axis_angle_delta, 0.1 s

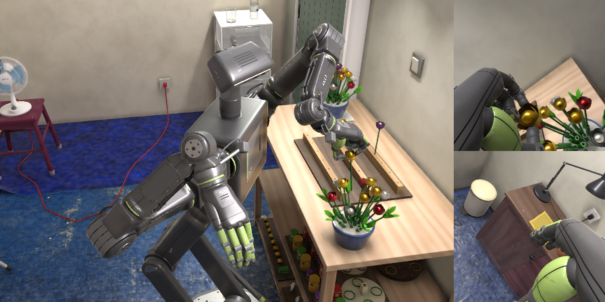R 199 -461 433, -1 0 -100, 82 -57 0, 96, tips 15 -12 123, 21 106 124, 4 106 125, -13 107 122, -28 104 102. L 379 56 376, 14 18 -97, -83 -52 -22, 15, tips 17 -24 106, 17 -66 108, 6 -43 73, -10 -40 65, -22 -39 59. Base. Camera 472 -1177 1149, -31 79 -53, 93 36 -2

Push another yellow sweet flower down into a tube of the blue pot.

right position: 0.0 0.0 0.0; thumb: 0.0 0.0 0.0
left position: -0.7 0.4 -4.8; rotation: -0.82 0.14 0.55 0.1; gripper: 1.4; thumb: -0.1 -0.1 0.0; index: 0.0 0.1 0.0; middle: 0.0 0.0 0.0; ring: 0.0 0.0 0.0; little: 0.0 0.0 0.0
